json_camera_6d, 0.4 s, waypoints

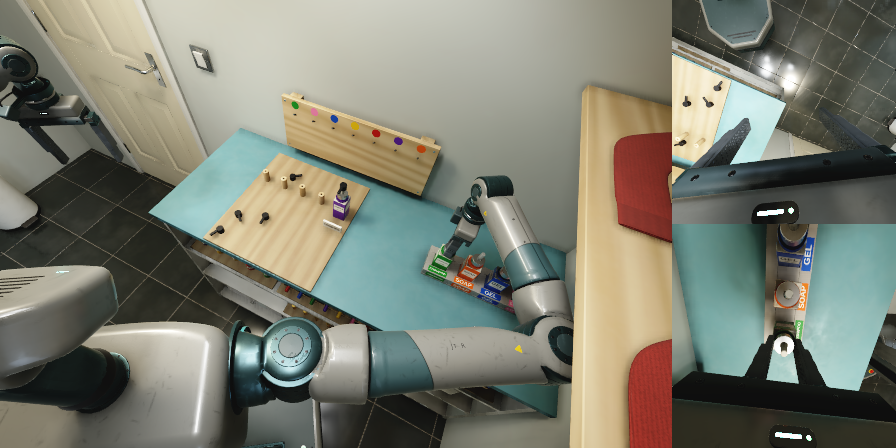R 344 71 897, -4 56 82, -51 70 -50, 36. L -658 -179 803, -4 57 82, -99 7 -9, 128. Base. Camera 894, 4 -56 -82
{"right": {"position": [0.344, 0.071, 0.897], "rotation": [0.862, 0.438, -0.255, -0.505, 0.700, -0.505], "gripper": 0.036}, "left": {"position": [-0.658, -0.179, 0.803], "rotation": [0.108, 0.821, -0.560, -0.993, 0.066, -0.094], "gripper": 0.128}, "base": [0.000, 0.000, 0.000]}

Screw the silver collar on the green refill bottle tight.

{"right": {"position": [0.344, 0.072, 0.897], "rotation": [0.606, 0.670, -0.429, -0.795, 0.480, -0.372], "gripper": 0.028}, "left": {"position": [-0.658, -0.179, 0.803], "rotation": [0.108, 0.822, -0.559, -0.993, 0.067, -0.093], "gripper": 0.128}, "base": [0.000, 0.000, 0.000]}
